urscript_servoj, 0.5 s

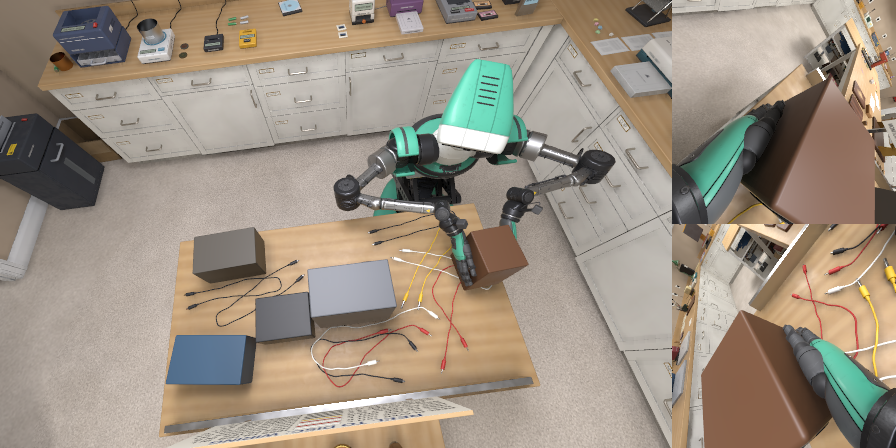R joints 120 55 -84 125 65 -54 153, 573 -18 129, 31 91 -28, 74 -41 -52, 30, tips 55 104 75, 27 144 96, 4 154 101, -18 146 96, -40 123 85. L joints 123 51 -87 128 58 -60 170, 561 -4 121, 41 -87 -27, -68 -49 55, 30, tips 56 -104 74, 27 -144 96, 4 -153 102, -18 -145 97, -40 -123 85. Torso joints 99. Base. Camera 848 -499 1110, -43 0 -90, 10 99 -5
servoj([2.1013, 0.9678, -1.4729, 2.1746, 1.1431, -0.9347, 2.6787]) # right
rq_move(176) # right
set_thumb([0.055, 0.104, 0.075]) # right
set_index([0.027, 0.144, 0.096]) # right
set_middle([0.004, 0.154, 0.101]) # right
set_ring([-0.018, 0.146, 0.096]) # right
set_little([-0.040, 0.123, 0.085]) # right
servoj([2.1495, 0.8908, -1.5265, 2.2362, 1.0130, -1.0465, 2.9617]) # left
rq_move(176) # left
set_thumb([0.056, -0.104, 0.074]) # left
set_index([0.027, -0.144, 0.096]) # left
set_middle([0.004, -0.153, 0.102]) # left
set_ring([-0.018, -0.145, 0.097]) # left
set_little([-0.040, -0.123, 0.085]) # left
set_torso([0.099])
set_base([0.000, 0.000, 0.0000])

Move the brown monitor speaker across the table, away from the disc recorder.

servoj([2.0934, 0.9127, -1.4651, 2.1623, 1.1244, -0.9266, 2.7118]) # right
rq_move(183) # right
set_index([0.026, 0.142, 0.098]) # right
set_middle([0.004, 0.150, 0.106]) # right
set_ring([-0.018, 0.140, 0.102]) # right
set_little([-0.040, 0.121, 0.086]) # right
servoj([2.1469, 0.9454, -1.5152, 2.2587, 1.0299, -1.0313, 2.9302]) # left
rq_move(177) # left
set_thumb([0.055, -0.104, 0.074]) # left
set_index([0.027, -0.143, 0.096]) # left
set_middle([0.005, -0.154, 0.102]) # left
set_ring([-0.018, -0.144, 0.098]) # left
set_little([-0.040, -0.123, 0.084]) # left
set_base([0.000, 0.000, 0.0004])
